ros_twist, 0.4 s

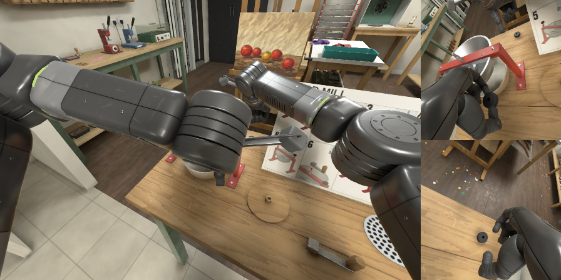R 693 -51 903, -15 7 -99, 86 -48 -16, 23, tips 16 20 107, 17 73 108, 7 43 74, -10 40 66, -22 39 60. L 401 36 975, 0 0 -100, -99 -16 0, 11, tips 17 -28 106, 18 -64 108, 6 -45 63, -10 -42 56, -22 -42 51. Base. Camera 163 14 1278, 75 13 -65, 15 -99 -2

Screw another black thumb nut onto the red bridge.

right_twist: {linear: {x: 0.016, y: -0.037, z: -0.086}, angular: {x: -0.20, y: 0.16, z: -0.15}}
right_gripper: {position: 0.023}
right_thumb: {thumb_x: 0.000, thumb_y: 0.000, thumb_z: 0.000}
right_index: {index_x: 0.000, index_y: 0.000, index_z: 0.000}
right_middle: {middle_x: 0.000, middle_y: 0.000, middle_z: 0.000}
right_ring: {ring_x: 0.000, ring_y: 0.000, ring_z: 0.000}
right_little: {little_x: 0.000, little_y: 0.000, little_z: 0.000}
left_twist: {linear: {x: 0.155, y: 0.151, z: 0.068}, angular: {x: -0.01, y: -0.01, z: -0.04}}
left_gripper: {position: 0.000}
left_thumb: {thumb_x: 0.000, thumb_y: 0.000, thumb_z: 0.000}
left_index: {index_x: 0.000, index_y: 0.000, index_z: 0.000}
left_middle: {middle_x: 0.000, middle_y: 0.000, middle_z: 0.000}
left_ring: {ring_x: 0.000, ring_y: 0.000, ring_z: 0.000}
left_little: {little_x: 0.000, little_y: 0.000, little_z: 0.000}
cmd_vel: {linear: {x: 0.000, y: 0.000}, angular: {z: 0.000}}
